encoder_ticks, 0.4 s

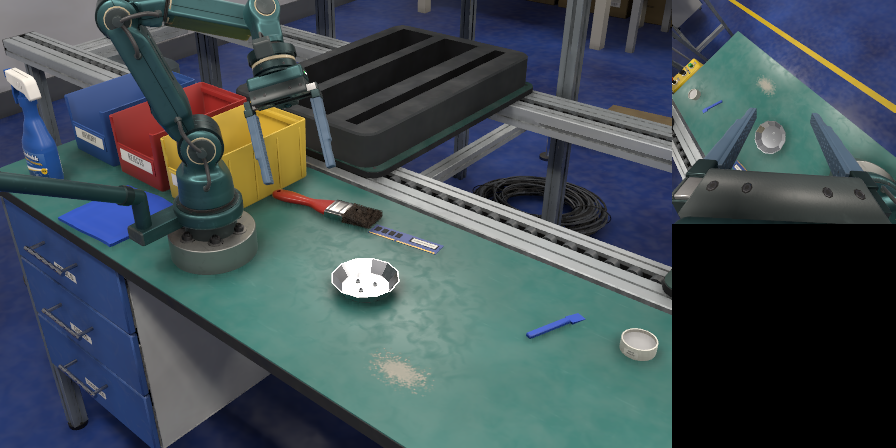R joints -56 -29 136 -41 73 -59, 216 6 227, 56 -30 -78, -72 -64 -27, 80. Camera 924 -651 718, -60 61 -52, 73 68 -3
1411,1721,3591,1582,2883,1382,80

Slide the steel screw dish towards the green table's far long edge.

1385,2093,3476,1605,2797,1610,80
